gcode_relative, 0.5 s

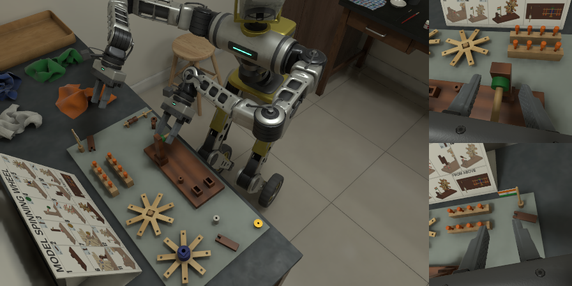R 531 -269 204, 65 0 -76, -12 -99 -10, 34. L 476 -49 139, 77 -1 -63, -22 -94 -26, 54. Base. Camera 944 473 938, -52 -36 -77, -59 81 2

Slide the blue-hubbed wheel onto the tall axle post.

T2 G91 G1 X-15.8 Y10.8 Z24.4 A-1.3 B1.8 C1.9 S54.4
